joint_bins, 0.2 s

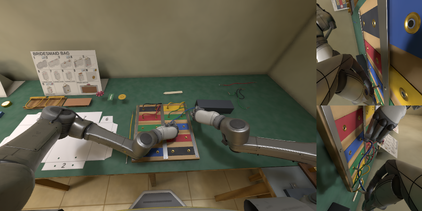R joints 22 73 -66 127 -33 -33 24, 542 -244 102, 85 -18 -49, 21 98 -1, 0, tips 19 45 123, 20 61 124, 7 48 68, -11 47 61. L joints 56 32 -104 114 -32 -53 30, 497 -84 47, 87 -13 -48, 15 99 0, 0, tips 19 -44 123, 19 -59 124, 7 -48 69, -11 -47 61. Torso joints 733. Base. Head -2 49. Camera 133 -5 629, 66 -3 -75, -4 -100 0

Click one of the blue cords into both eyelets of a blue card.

128 128 128 128 128 128 128 0 128 128 128 128 128 128 128 128 128 128 128 128 126 127 128 126 126 129 129 1 129 126 127 128 129 126 128 128 128 128 128 128 128 128 128 128 128 128
